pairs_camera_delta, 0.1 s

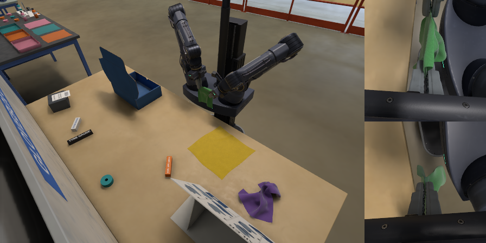R 106 -216 1264, 20 74 64, 71 -56 42, 3. L 173 -157 1228, -38 22 90, 71 -56 43, 4. Base. Camera 1675, -6 -71 -70

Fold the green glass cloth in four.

R: position x=+1 y=+13 z=+14 rotation rx=+1.9 ry=+1.5 rz=-1.7 grip=-3 | L: position x=+3 y=+11 z=+13 rotation rx=+1.9 ry=+1.5 rz=-1.7 grip=+2 | base forward=+0 left=+0 turn_left=+0.0
